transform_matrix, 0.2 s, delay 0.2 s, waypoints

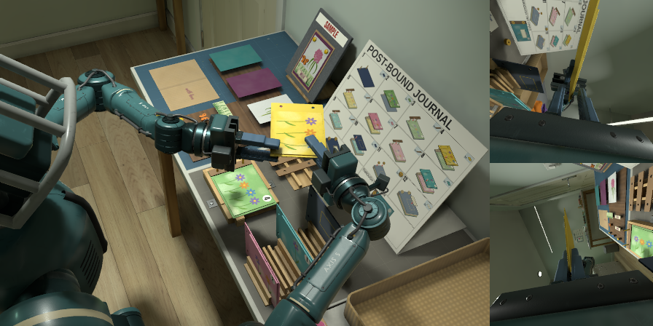R 597 34 255, -3 100 2, 0 2 -100, 4. L 519 48 254, 82 -57 -2, 1 -2 100, 25. Base. Camera 146 -652 1021, 29 64 -71, 92 -40 0
right matrix: 1.000 -0.003 -0.027 0.597 0.027 0.016 1.000 0.034 -0.003 -1.000 0.016 0.255; gripper: 0.004
left matrix: 0.570 0.005 0.821 0.519 0.821 -0.020 -0.570 0.048 0.013 1.000 -0.015 0.254; gripper: 0.025
base: 0.000 0.000 0.000

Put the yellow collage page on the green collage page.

right matrix: 1.000 -0.003 -0.027 0.597 0.027 0.016 0.999 0.035 -0.003 -1.000 0.016 0.255; gripper: 0.000
left matrix: 0.570 0.006 0.822 0.520 0.822 -0.019 -0.570 0.049 0.012 1.000 -0.016 0.254
